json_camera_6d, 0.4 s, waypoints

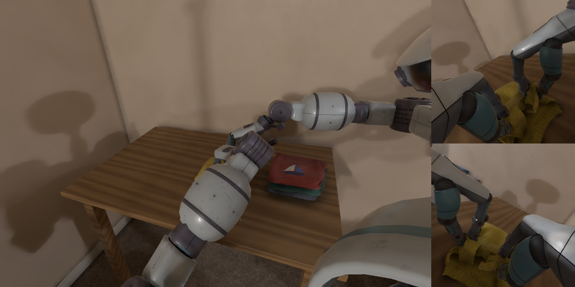R 89 64 910, -18 93 32, -98 -20 4, 4, tips 21 44 153, 31 68 155, 6 70 154. L 50 109 830, 5 71 70, 68 49 -55, 2, tips 22 -42 154, 30 -63 155, 6 -66 154. Base. Camera 551, -5 -88 -48
{"right": {"position": [0.089, 0.064, 0.910], "rotation": [-0.104, 0.306, -0.947, -0.978, -0.202, 0.042], "gripper": 0.004, "thumb": [0.021, 0.044, 0.153], "index": [0.031, 0.068, 0.155], "middle": [0.006, 0.070, 0.154]}, "left": {"position": [0.050, 0.109, 0.830], "rotation": [0.730, -0.505, 0.461, 0.682, 0.485, -0.547], "gripper": 0.002, "thumb": [0.022, -0.042, 0.154], "index": [0.030, -0.063, 0.155], "middle": [0.006, -0.066, 0.154]}, "base": [0.000, 0.000, 0.000]}

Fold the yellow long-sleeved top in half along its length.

{"right": {"position": [0.090, 0.064, 0.911], "rotation": [-0.106, 0.303, -0.947, -0.980, -0.192, 0.048], "gripper": 0.043, "thumb": [0.021, 0.027, 0.154], "index": [0.029, 0.091, 0.155], "middle": [0.006, 0.089, 0.155]}, "left": {"position": [0.050, 0.109, 0.829], "rotation": [0.729, -0.506, 0.462, 0.683, 0.484, -0.548], "gripper": 0.041, "thumb": [0.021, -0.027, 0.153], "index": [0.030, -0.089, 0.154], "middle": [0.006, -0.089, 0.154]}, "base": [0.000, 0.000, 0.000]}
